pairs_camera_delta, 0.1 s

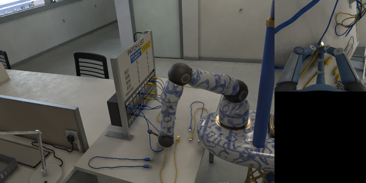R 156 266 1414, 9 17 98, 83 -56 2, 4, tips 0 -12 145, 2 2 140, -11 10 146. Base. Camera 938, -12 -87 -47

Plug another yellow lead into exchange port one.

position x=-2 y=-15 z=-8 rotation rx=-0.2 ry=+0.1 rz=+0.0 grip=+8 thumb thumb_x=+0 thumb_y=+21 thumb_z=-13 index index_x=-16 index_y=-10 index_z=-13 middle middle_x=+26 middle_y=-19 middle_z=-21 | base forward=+0 left=+0 turn_left=+0.0
